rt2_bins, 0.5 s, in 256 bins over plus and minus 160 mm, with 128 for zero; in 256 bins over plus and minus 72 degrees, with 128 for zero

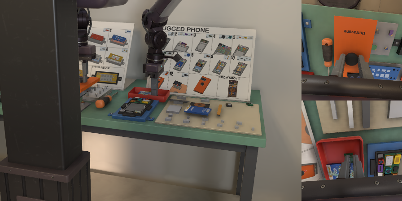R 560 -83 880, -1 0 -100, -100 1 1, 6. L 412 159 952, 0 0 -100, 0 100 0, 28. Base. Camera -723 -377 1283, 92 22 -31, 24 -97 2

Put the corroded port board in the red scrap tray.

0 128 128 122 128 128 128 206 128 128 128 128 128 128 255 128 128 128
